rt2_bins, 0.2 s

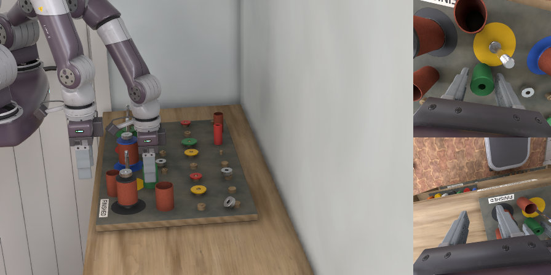R 270 -296 162, 0 0 -100, 0 100 0, 55. L 410 -131 60, 0 0 -100, -1 100 0, 53. Base. Camera 428 -1650 798, 8 92 -39, 100 -10 -2

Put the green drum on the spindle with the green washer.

0 128 128 128 128 128 128 105 128 128 128 129 129 128 167 128 128 128
